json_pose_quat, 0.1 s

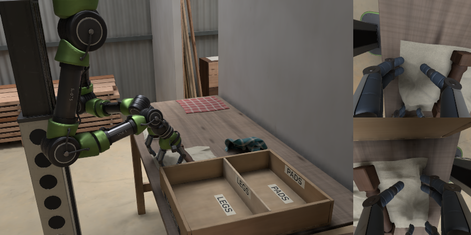R 355 -136 35, 0 0 -100, -100 -6 0, 33, tips 0 -26 145, 12 25 147, -12 25 147. L 337 22 34, 0 0 -100, 100 4 0, 33, tips 0 25 145, 12 -25 147, -12 -24 146. Base. Camera 96 -1283 685, 23 91 -35, 96 -26 -4
{"right": {"position": [0.355, -0.136, 0.035], "rotation": [0.002, -0.726, 0.687, 0.000], "gripper": 0.033, "thumb": [0.000, -0.026, 0.145], "index": [0.012, 0.025, 0.147], "middle": [-0.012, 0.025, 0.147]}, "left": {"position": [0.337, 0.022, 0.034], "rotation": [0.000, 0.691, 0.722, 0.000], "gripper": 0.033, "thumb": [0.000, 0.025, 0.145], "index": [0.012, -0.025, 0.147], "middle": [-0.012, -0.024, 0.146]}, "base": [0.000, 0.000, 0.000]}

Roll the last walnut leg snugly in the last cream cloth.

{"right": {"position": [0.354, -0.137, 0.023], "rotation": [0.001, -0.729, 0.685, 0.000], "index": [0.012, 0.024, 0.147]}, "left": {"position": [0.336, 0.022, 0.023], "rotation": [0.000, 0.694, 0.720, 0.000], "thumb": [0.000, 0.026, 0.145], "index": [0.012, -0.025, 0.146]}}
